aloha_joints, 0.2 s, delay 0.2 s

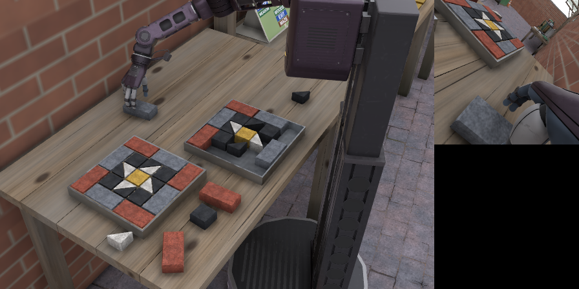R joints 67 29 -94 50 122 -46 -70, 578 -122 52, 0 0 -100, 31 95 0, 64, tips 13 1 105, 20 77 105, 5 77 105, -8 34 55, -17 33 50. Torso joints 763. Base. Camera 133 1152 1002, 11 -75 -65, -99 -15 0
[1.171, 0.502, -1.639, 0.879, 2.126, -0.807, -1.227, 0.80, 0.013, 0.001, 0.105, 0.020, 0.077, 0.105, 0.005, 0.077, 0.105, -0.008, 0.034, 0.055, -0.017, 0.033, 0.050, 0.763, 0.000, 0.000, 0.000]

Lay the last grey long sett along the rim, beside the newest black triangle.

[1.130, 0.475, -1.615, 0.827, 2.128, -0.796, -1.277, 0.69, 0.013, 0.005, 0.105, 0.019, 0.072, 0.105, 0.005, 0.072, 0.105, -0.008, 0.034, 0.055, -0.017, 0.033, 0.050, 0.763, 0.000, 0.000, 0.000]
